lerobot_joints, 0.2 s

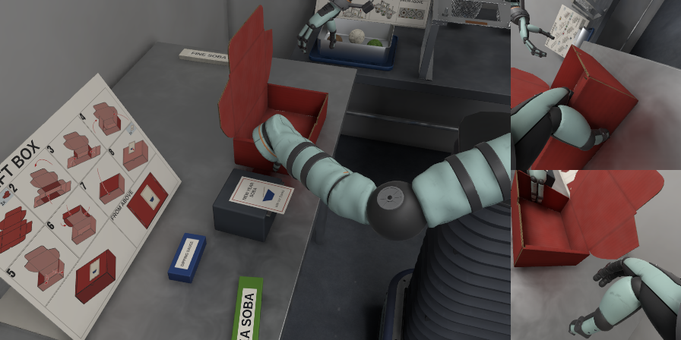R joints 49 70 -38 98 96 -67 19, 552 -289 943, 0 0 -100, 84 55 0, 65, tips 13 0 104, 18 78 105, 3 78 105. L joints 58 36 -52 72 108 -62 -48, 567 73 824, 21 -8 -97, 1 100 -8, 5, tips 13 -30 104, 17 -46 105, 3 -48 105. Torso joints 245. Base. Camera 366 887 1556, 22 -71 -67, -96 -29 -1
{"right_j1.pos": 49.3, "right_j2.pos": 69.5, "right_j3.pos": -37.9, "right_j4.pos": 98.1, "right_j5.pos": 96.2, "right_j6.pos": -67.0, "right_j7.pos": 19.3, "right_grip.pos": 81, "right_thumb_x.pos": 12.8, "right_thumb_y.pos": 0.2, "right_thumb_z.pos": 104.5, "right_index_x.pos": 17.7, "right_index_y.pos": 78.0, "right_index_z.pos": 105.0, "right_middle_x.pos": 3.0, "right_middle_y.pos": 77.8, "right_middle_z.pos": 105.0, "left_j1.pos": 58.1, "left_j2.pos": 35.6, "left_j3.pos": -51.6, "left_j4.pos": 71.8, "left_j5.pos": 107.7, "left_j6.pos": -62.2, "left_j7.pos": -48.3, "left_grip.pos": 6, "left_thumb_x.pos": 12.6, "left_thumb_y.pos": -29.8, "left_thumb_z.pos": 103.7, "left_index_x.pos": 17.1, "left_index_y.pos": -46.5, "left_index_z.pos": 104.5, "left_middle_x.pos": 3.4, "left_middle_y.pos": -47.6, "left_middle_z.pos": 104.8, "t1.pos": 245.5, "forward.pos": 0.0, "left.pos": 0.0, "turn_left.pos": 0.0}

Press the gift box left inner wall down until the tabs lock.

{"right_j1.pos": 49.3, "right_j2.pos": 69.5, "right_j3.pos": -38.0, "right_j4.pos": 98.1, "right_j5.pos": 96.2, "right_j6.pos": -67.0, "right_j7.pos": 19.3, "right_grip.pos": 81, "right_thumb_x.pos": 13.2, "right_thumb_y.pos": 0.5, "right_thumb_z.pos": 104.5, "right_index_x.pos": 17.7, "right_index_y.pos": 77.3, "right_index_z.pos": 104.9, "right_middle_x.pos": 3.1, "right_middle_y.pos": 78.0, "right_middle_z.pos": 105.0, "left_j1.pos": 57.8, "left_j2.pos": 35.8, "left_j3.pos": -51.9, "left_j4.pos": 73.2, "left_j5.pos": 106.3, "left_j6.pos": -61.0, "left_j7.pos": -46.4, "left_grip.pos": 0, "left_thumb_x.pos": 14.0, "left_thumb_y.pos": -43.0, "left_thumb_z.pos": 98.7, "left_index_x.pos": 16.8, "left_index_y.pos": -37.9, "left_index_z.pos": 100.9, "left_middle_x.pos": 3.7, "left_middle_y.pos": -43.1, "left_middle_z.pos": 102.6, "t1.pos": 245.5, "forward.pos": 0.0, "left.pos": 0.0, "turn_left.pos": 0.0}
